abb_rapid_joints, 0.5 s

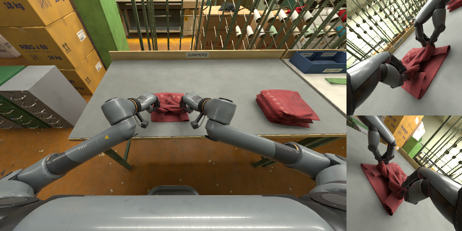R joints 22 58 -48 139 14 -56 51, 489 -56 50, 29 17 -94, 81 49 33, 0, tips 18 45 121, 24 57 124, 6 57 124, -13 51 121. L joints 12 54 -37 140 16 -59 42, 492 89 47, 29 -15 -95, -83 45 -32, 0, tips 17 -48 120, 25 -60 125, 6 -58 125, -13 -52 121. Torso joints 535. Base. Head 0 53. Camera 124 0 482, 60 0 -80, 0 -100 0
T_ROB_R: MoveAbsJ [22.3,58.4,-47.8,139.0,13.6,-55.9,51.0], vmax, fine, tool0;
T_ROB_R: g_MoveTo 0.0;
T_ROB_R: Set_thumb [17.5,45.2,120.8];
T_ROB_R: Set_index [24.4,56.8,124.4];
T_ROB_R: Set_middle [5.6,56.8,124.5];
T_ROB_R: Set_ring [-12.9,50.7,121.3];
T_ROB_L: MoveAbsJ [12.1,53.6,-37.3,139.7,15.8,-58.7,41.7], vmax, fine, tool0;
T_ROB_L: g_MoveTo 0.0;
T_ROB_L: Set_thumb [17.5,-48.4,119.7];
T_ROB_L: Set_index [24.6,-59.9,125.4];
T_ROB_L: Set_middle [5.6,-58.4,124.9];
T_ROB_L: Set_ring [-13.0,-51.7,121.4];
Set_torso [535.2];
Set_base [0.0,0.0,0.0];
Set_head [0.0,53.0];

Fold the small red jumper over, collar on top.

T_ROB_R: MoveAbsJ [21.2,58.2,-47.9,138.8,12.1,-54.9,51.2], vmax, fine, tool0;
T_ROB_R: g_MoveTo 0.1;
T_ROB_R: Set_thumb [21.6,70.1,107.3];
T_ROB_R: Set_index [22.9,37.4,115.8];
T_ROB_R: Set_middle [5.6,46.4,119.4];
T_ROB_R: Set_ring [-12.9,51.7,121.3];
T_ROB_L: MoveAbsJ [10.8,53.5,-37.3,139.5,14.3,-57.4,41.7], vmax, fine, tool0;
T_ROB_L: Set_thumb [21.4,-69.7,107.6];
T_ROB_L: Set_index [22.6,-37.5,115.8];
T_ROB_L: Set_middle [5.6,-46.9,119.9];
T_ROB_L: Set_ring [-13.1,-51.7,121.4];
Set_base [-0.2,0.0,0.0];
